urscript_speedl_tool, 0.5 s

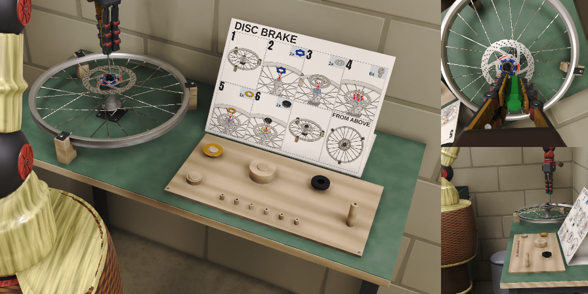R -254 770 1353, 0 100 0, -64 0 77, 21. Base. Camera 969, 3 63 78, 100 -4 0

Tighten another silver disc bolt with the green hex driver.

speedl(in_tool([0.001, 0.000, 0.010, -0.01, -0.01, -0.66]), a=5)
rq_move(232)
set_base([0.000, 0.000, 0.000])
